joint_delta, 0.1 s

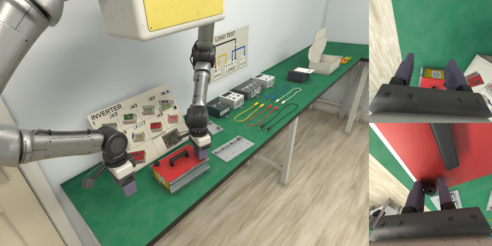R joints 25 17 -132 98 8 -70 -124, -1 -83 83, 0 0 -100, 95 -32 0, 28. L joints -13 56 -80 119 -5 -62 -7, 9 251 158, 0 -1 -100, 100 -6 0, 60. Torso joints 682. Base. Camera -550 444 694, 66 -55 -52, -68 -72 -10

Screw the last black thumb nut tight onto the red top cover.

R503498497500504500488485 L500501500501500500500500
